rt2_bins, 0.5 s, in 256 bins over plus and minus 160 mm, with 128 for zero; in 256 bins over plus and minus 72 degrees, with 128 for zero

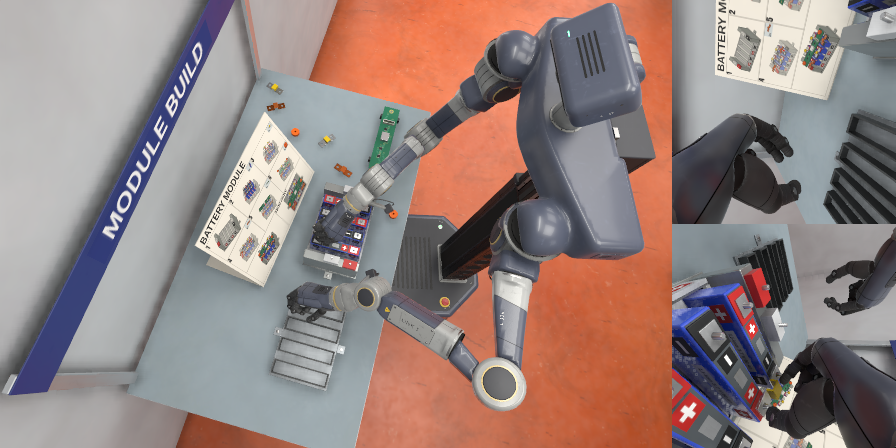R 509 105 126, 62 -14 -77, 22 98 0, 19, tips 15 22 125, 15 68 125, 6 43 74, -10 41 65, -21 39 60. L 543 348 172, 35 49 -80, -82 58 0, 29, tips 15 -25 124, 23 -68 125, 6 -69 125, -10 -40 66, -22 -39 60. Base. Camera 510 481 1244, -4 -33 -94, -100 -3 5

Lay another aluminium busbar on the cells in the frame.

0 128 128 162 128 128 128 221 126 132 128 128 126 129 128 128 128 128 127 128 128 128 128 128 128 128 128 128 128 177 128 128 128 128 128 128 128 128 128 128 128 128 128 128 128 128 128 128
